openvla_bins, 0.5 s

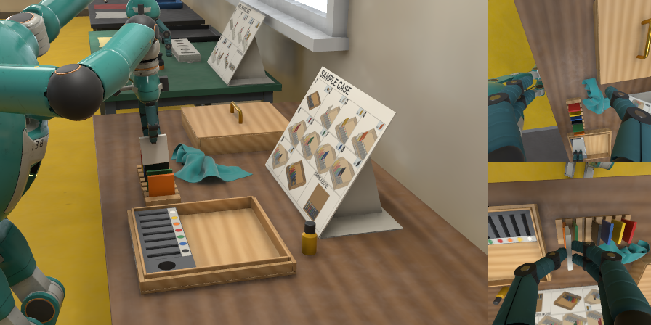R -205 -61 1438, 4 90 43, -24 -41 88, 3, tips 0 -11 145, 12 9 146, -12 9 146. L -272 -306 1770, 0 93 36, 100 -1 1, 110, tips 0 64 146, 12 -63 146, -12 -63 146. Base. Camera 638, 0 -93 -36

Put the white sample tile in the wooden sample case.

129 173 60 133 135 109 0 128 128 128 128 128 128 128 128 128 128 128 128 128 128 128 223 128 128 128 128 128 128 128 128 128 128 128 128
